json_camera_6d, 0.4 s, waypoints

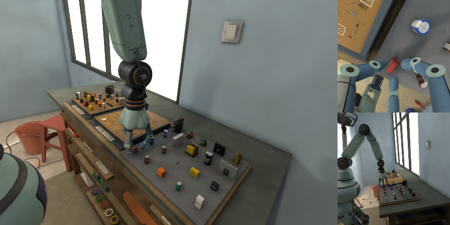R -117 117 553, -9 90 42, 73 35 -59, 29, tips 0 -23 146, 20 11 146, -19 11 146. Base. Camera 1197, 9 -90 -42
{"arm": {"position": [-0.117, 0.117, 0.553], "rotation": [0.681, -0.251, 0.687, 0.726, 0.352, -0.591], "gripper": 0.029, "thumb": [0.000, -0.023, 0.146], "index": [0.020, 0.011, 0.146], "middle": [-0.019, 0.011, 0.146]}, "base": [0.000, 0.000, 0.000]}

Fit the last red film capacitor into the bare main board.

{"arm": {"position": [-0.118, 0.123, 0.556], "rotation": [0.681, -0.253, 0.687, 0.726, 0.351, -0.591], "gripper": 0.028, "thumb": [0.000, -0.022, 0.146], "index": [0.019, 0.011, 0.146], "middle": [-0.020, 0.011, 0.147]}, "base": [-0.001, 0.000, 0.000]}
